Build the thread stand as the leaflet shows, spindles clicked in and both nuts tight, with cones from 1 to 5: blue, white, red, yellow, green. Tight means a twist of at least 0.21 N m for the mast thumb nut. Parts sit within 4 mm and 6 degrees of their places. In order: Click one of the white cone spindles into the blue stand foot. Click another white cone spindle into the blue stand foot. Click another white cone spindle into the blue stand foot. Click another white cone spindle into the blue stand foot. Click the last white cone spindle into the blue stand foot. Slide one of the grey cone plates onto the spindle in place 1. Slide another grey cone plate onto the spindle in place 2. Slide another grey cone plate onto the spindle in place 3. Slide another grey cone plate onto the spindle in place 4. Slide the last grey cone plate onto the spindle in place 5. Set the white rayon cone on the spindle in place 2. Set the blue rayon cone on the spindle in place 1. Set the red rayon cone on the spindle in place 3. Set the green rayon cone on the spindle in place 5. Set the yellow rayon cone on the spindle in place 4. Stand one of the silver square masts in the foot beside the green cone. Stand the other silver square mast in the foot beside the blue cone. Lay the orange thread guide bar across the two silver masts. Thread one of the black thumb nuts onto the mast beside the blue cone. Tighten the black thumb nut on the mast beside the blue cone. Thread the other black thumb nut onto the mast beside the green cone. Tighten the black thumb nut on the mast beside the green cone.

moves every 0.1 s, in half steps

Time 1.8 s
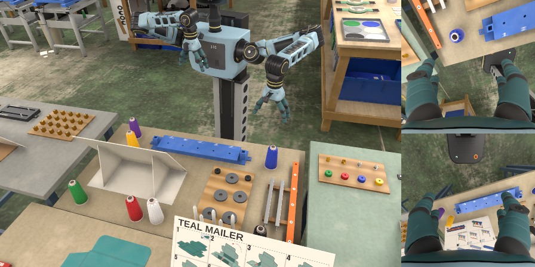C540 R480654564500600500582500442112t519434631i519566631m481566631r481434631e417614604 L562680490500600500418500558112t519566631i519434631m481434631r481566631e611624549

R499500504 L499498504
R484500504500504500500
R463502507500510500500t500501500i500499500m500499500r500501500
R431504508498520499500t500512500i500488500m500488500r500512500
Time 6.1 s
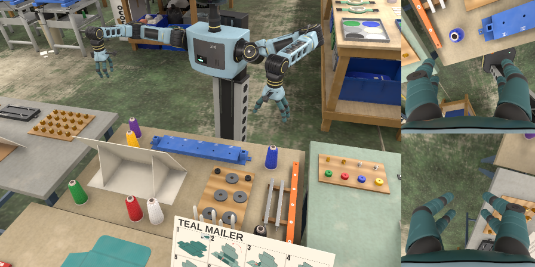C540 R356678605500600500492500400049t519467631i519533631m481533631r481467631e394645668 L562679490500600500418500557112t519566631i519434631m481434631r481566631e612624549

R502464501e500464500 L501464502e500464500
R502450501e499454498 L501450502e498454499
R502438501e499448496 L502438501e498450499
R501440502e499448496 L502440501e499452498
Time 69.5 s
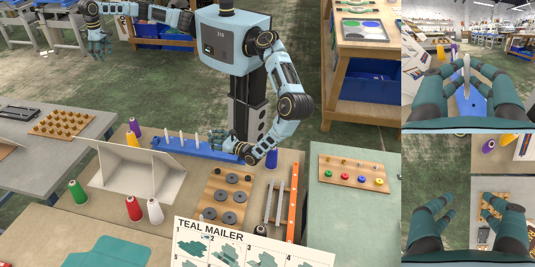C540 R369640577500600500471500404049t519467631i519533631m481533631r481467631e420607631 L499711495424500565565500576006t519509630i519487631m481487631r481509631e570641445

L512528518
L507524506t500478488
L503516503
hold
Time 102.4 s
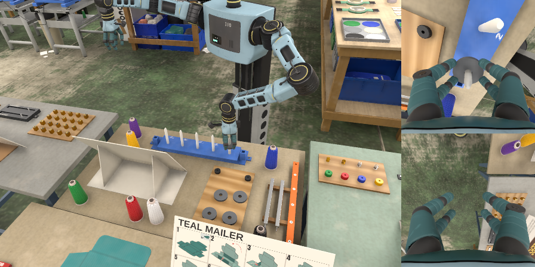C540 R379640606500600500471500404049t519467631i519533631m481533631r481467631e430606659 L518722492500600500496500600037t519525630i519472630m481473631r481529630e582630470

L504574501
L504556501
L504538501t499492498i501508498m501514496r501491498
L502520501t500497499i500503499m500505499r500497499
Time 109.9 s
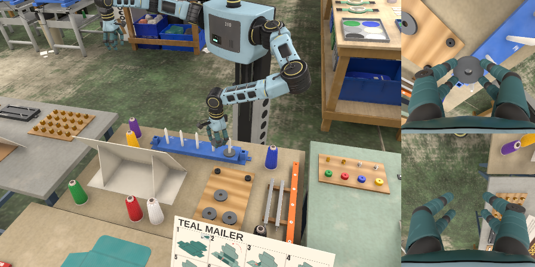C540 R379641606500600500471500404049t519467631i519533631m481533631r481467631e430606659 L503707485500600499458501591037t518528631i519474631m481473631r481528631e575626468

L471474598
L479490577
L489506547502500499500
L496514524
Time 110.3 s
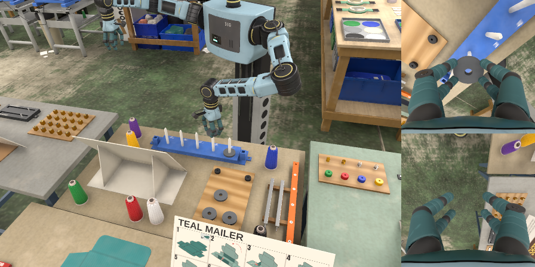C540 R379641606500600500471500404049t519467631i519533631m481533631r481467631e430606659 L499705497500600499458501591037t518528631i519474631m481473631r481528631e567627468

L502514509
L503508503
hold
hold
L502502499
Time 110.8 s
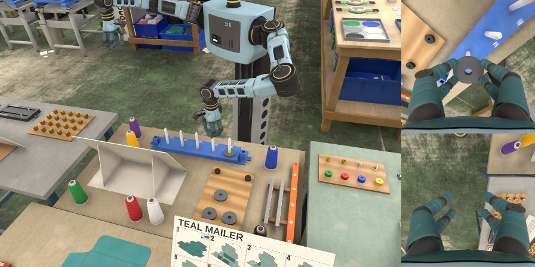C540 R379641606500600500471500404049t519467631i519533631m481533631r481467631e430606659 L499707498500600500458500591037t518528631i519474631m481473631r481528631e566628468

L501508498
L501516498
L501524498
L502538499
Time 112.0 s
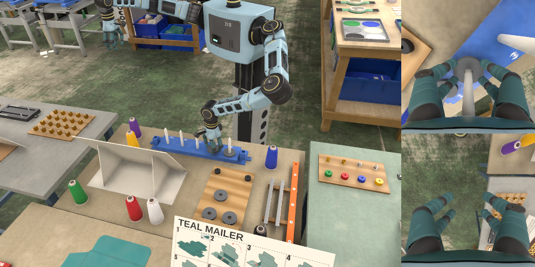C540 R379641606500600500471500404049t519467631i519533631m481533631r481467631e430606659 L499732498501600500458500591038t519528631i519474631m481473631r481528631e560639472

L502508501t500501500i500499500m500499500r500501500
Lt500503500i500497500m500497500r500503500
Lt500505500i500495500m500495500r500505500
Lt500508500i500491500m500491500r500508500
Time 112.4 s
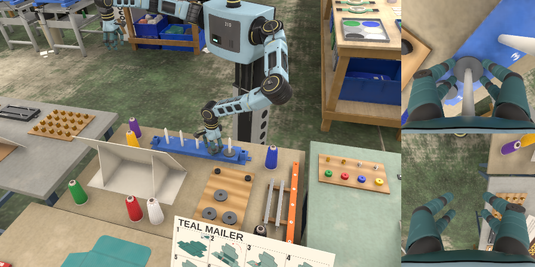C540 R379641606500600500471500404049t519467631i519533631m481533631r481467631e430606659 L499732498500600500458500591046t519532631i519470631m481469631r481532631e560640472

Lt500506500m500493500r500506500
Lt500503500i500495500m500496500
Lr500501500
hold
L504496501
L504480501
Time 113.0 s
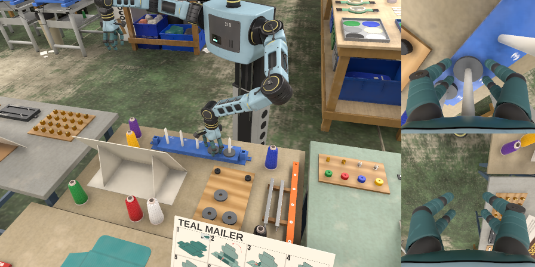C540 R379641606500600500471500404049t519467631i519533631m481533631r481467631e430606659 L499732498500600500458500591056t519536631i519464631m481464631r481536631e560640472

L502456501e507476489
L502428501e512462485
L502410499
L501402498
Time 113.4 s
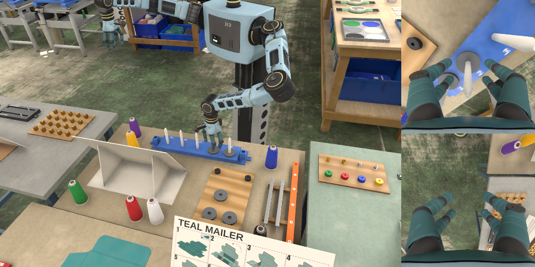C540 R379641606500600500471500404049t519467631i519533631m481533631r481467631e430606659 L499722498500600500458500591056t519536631i519464631m481464631r481536631e563634470

L494404490500498500500t500502500i500498500m500498500r500502500
L483424473500490500500
L472450451500482500500
L472486426501474498500
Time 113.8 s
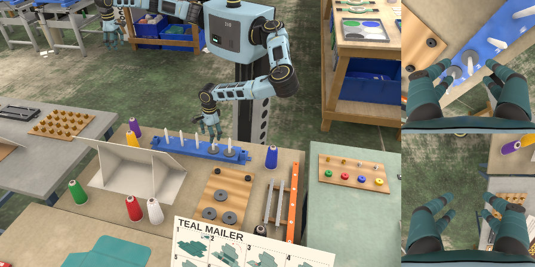C540 R379640606500600500471500404049t519467631i519533631m481533631r481467631e430606659 L496708494500600500454500589059t519538631i519462631m481463631r481537631e565629468

L476512411500468500500
L492530413500470500500
L505532427499474502500
L511522453
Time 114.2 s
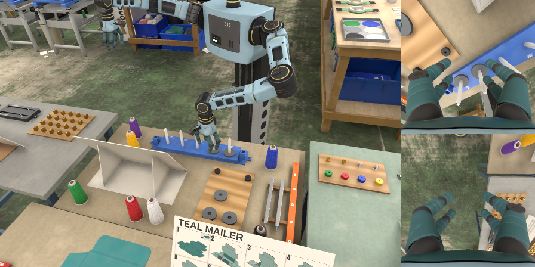C540 R379641606500600500471500404049t519467631i519533631m481533631r481467631e430606659 L493712480500600500439500579060t519538631i519462631m481462631r481538631e564630468

L510510478
hold
hold
hold
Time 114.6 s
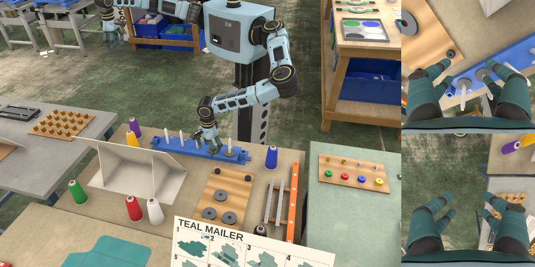C540 R379640606500600500471500404049t519467631i519533631m481533631r481467631e430606659 L494713477500600500437500577060t519538631i519462631m481462631r481538631e566630469

hold
L502500501 B507498506
B518495515
B530493526
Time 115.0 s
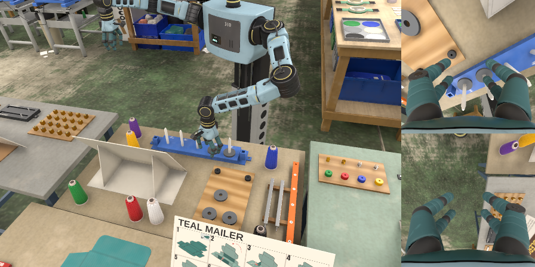C540 R377640602500600499473499404049t519467631i519533631m481533631r481467631e426606656 L495713475499600499435500576060t519538631i519462631m481462631r481538631e565630468

B539491534
B547489540
B550488543
B548489542
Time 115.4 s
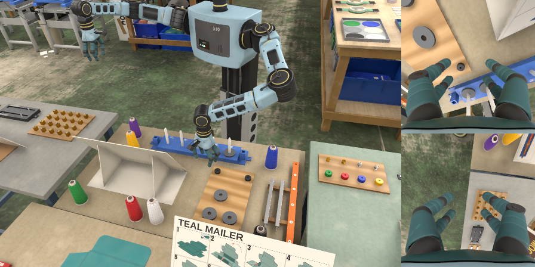C540 R359641573500600500484500401049t519467631i519533631m481533631r481467631e403606633 L490713460500600500427500569060t519538631i519462631m481462631r481538631e562630462

B542490537
B534492529
B522495519
B510498509
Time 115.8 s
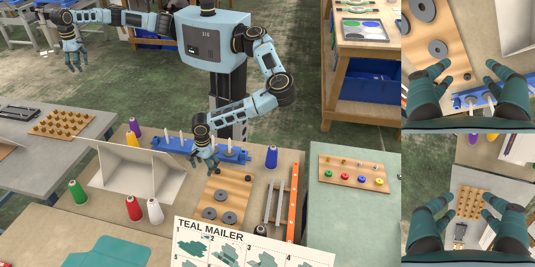C540 R348641550500600500492500400049t519467631i519533631m481533631r481467631e387607614 L489714449500600500422500562060t519538631i519462631m481462631r481538631e561630457

hold
hold
hold
hold
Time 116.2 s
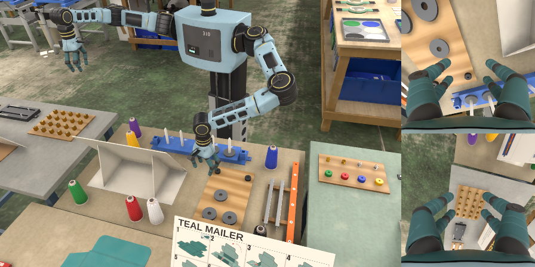C540 R349640550500600500493500400049t519467631i519533631m481533631r481467631e387606613 L490713449500600500421500562060t519538631i519462631m481462631r481538631e561630456

hold
L512512485500494500500
L530522473500490500500
L552534454500484500500
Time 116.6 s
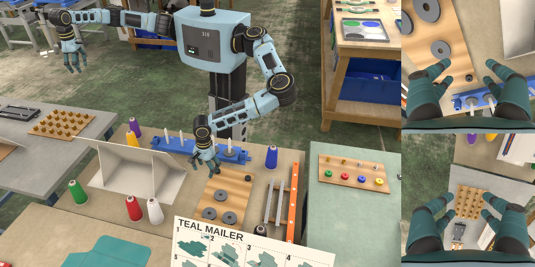C540 R348641549500600500493500400049t519467631i519533631m481533631r481467631e387606613 L491715447500600500420500560060t519538631i519462631m481462631r481538631e561630457

L562540438500480500500
L564542432500480500500
L557540437500482500500
L542536451500486500500
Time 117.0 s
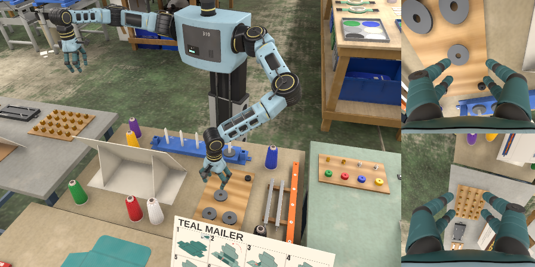C540 R349640550500600500493500400049t519467631i519533631m481533631r481467631e387606613 L501722436500600501413500550060t519538631i519462631m481462631r481538631e565632458

L527534470
L514528487498496499500
L507524496498498499500
L502514499
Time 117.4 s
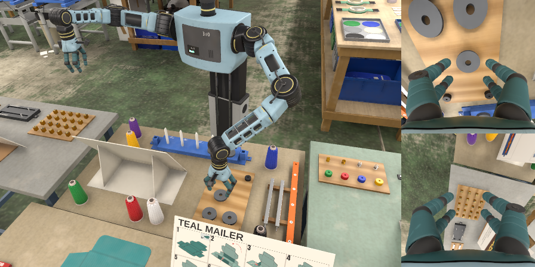C540 R349640550500600500493500400049t519467631i519533631m481533631r481467631e387606613 L504728432500600501412500547060t519538631i519462631m481462631r481538631e565634459

L502508501
hold
hold
hold
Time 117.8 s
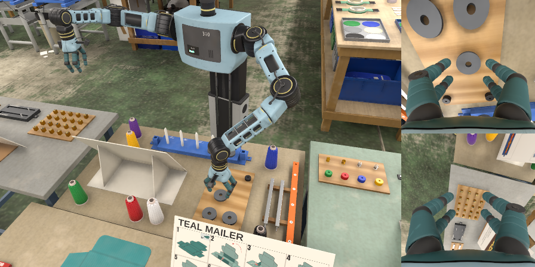C540 R349641550500600500493500400049t519467631i519533631m481533631r481467631e387606613 L504729432500600500411500547060t519538631i519462631m481462631r481538631e564634459

L503510503
L505522505
L505536505499500502500
L503540505
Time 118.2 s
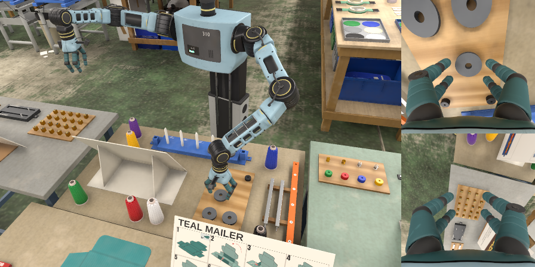C540 R349641550500600500493500400049t519467631i519533631m481533631r481467631e387606613 L505733432500600500411500546060t519538631i519462631m481462631r481538631e564636459

L501536502
L501528502t500495500i500505500m500505500r500495500
hold
L502506501t500495500i500505500m500505500r500495500
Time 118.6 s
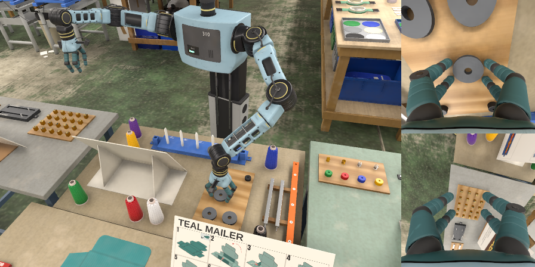C540 R349640550500600500493500400049t519467631i519533631m481533631r481467631e387606613 L505737433500600500411500546053t519534631i519465631m481465631r481534631e562638459

Lt500495500i500505500m500505500r500495500
Lt500495500i500505500m500505500r500495500
Lt500495500i500505500m500505500r500495500
Lt500495500i500505500m500505500r500495500
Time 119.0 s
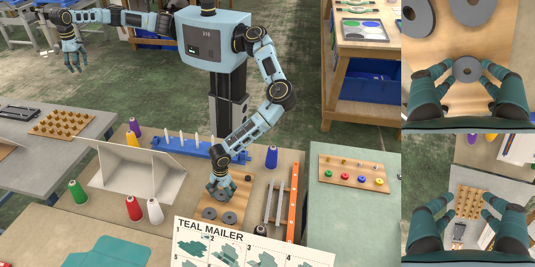C540 R349640550500600500493500400049t519467631i519533631m481533631r481467631e387606613 L505737433500600500411500546045t519529631i519467631m481467631r481529631e562638459

Lt500496500i500505500m500505500r500495500
Lt500495500i500505500m500505500r500495500
Lt500501500i500505500m500501500r500495500
L501502502i500501500r500495500
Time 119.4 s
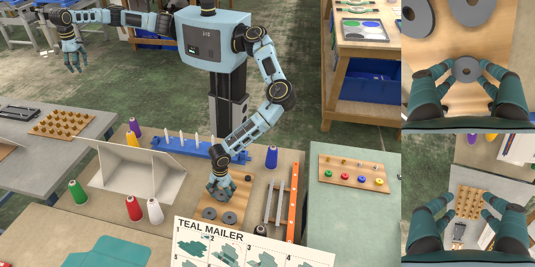C540 R349641550500600500493500400049t519467631i519533631m481533631r481467631e387606613 L505737433500600500411500546042t519527631i519468632m481468632r481526631e562638459

Lr500495500
Lt500496500i500506499m500506499r500495499
Lt500491498i500513497m500513497r500488496
Lt500487497i500520495m500520495r500482494
Li500520495m500520495r500481494
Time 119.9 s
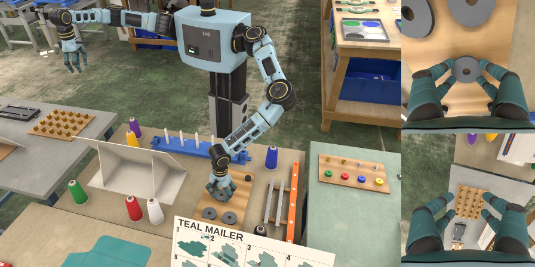C540 R349641550500600500493500400049t519467631i519533631m481533631r481467631e387606613 L505737433500600500411500546039t519525631i519470631m481469631r481524631e562638459

L502496501
L501482502
L500464508500502500500t500489497
L496446522500508500500
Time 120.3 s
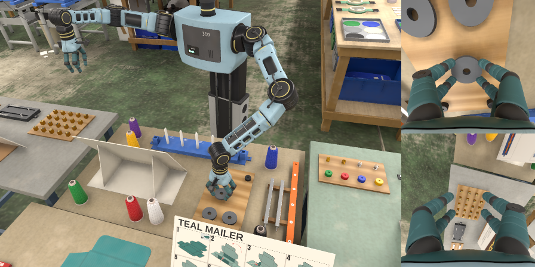C540 R349641549500600500493500400049t519467631i519533631m481533631r481467631e387606613 L504734433500600500412500547038t519525631i519470631m481470631r481524631e563637459

L487438546500516500500
R503498503 L478438573500526500500
L472442596500534500500
L465446613501540498500e500480494
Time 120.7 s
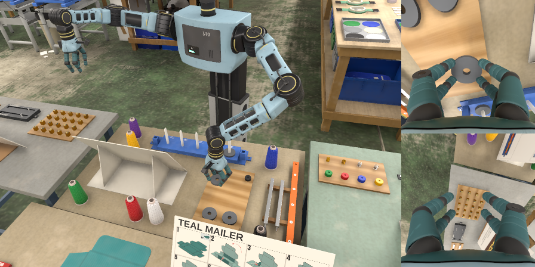C540 R349640550500600500493500400049t519467631i519533631m481533631r481467631e387606613 L500723446500600499420500560038t519525631i519470631m481470631r481524631e567633459

L464448619502542499500
L461450622502544499500
L463450623502542501500
L463450623502542501500
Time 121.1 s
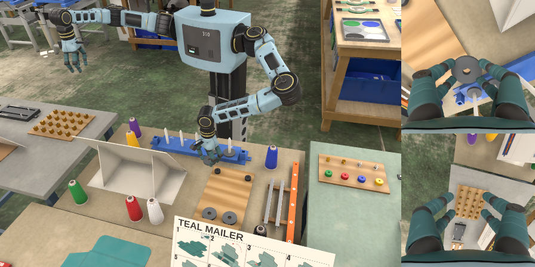C540 R349641550500600500493500400049t519467631i519533631m481533631r481467631e387606613 L493715466500600499438500578038t519525631i519470631m481470631r481524631e565631458

L463452623502542501500
L463454623502540499500
L460456624502538499500
L461460622501534498500
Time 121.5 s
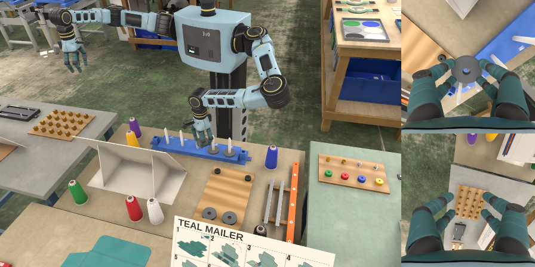C540 R349640550500600500493500400049t519467631i519533631m481533631r481467631e387606613 L486707487500600500458500591038t519525631i519470631m481470631r481524631e555632456

L463470612500528500500e409510500
L470486595502522501500
L479502569502514501500
L491514541
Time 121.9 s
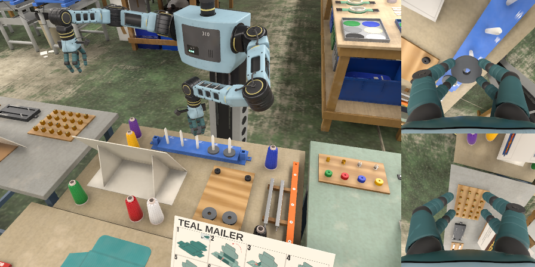C540 R348641550500600500493500400049t519467631i519533631m481533631r481467631e387606613 L481705503500600500470501595038t519525631i519470631m481470631r481524631e541634457

L497516518
hold
hold
L504502501
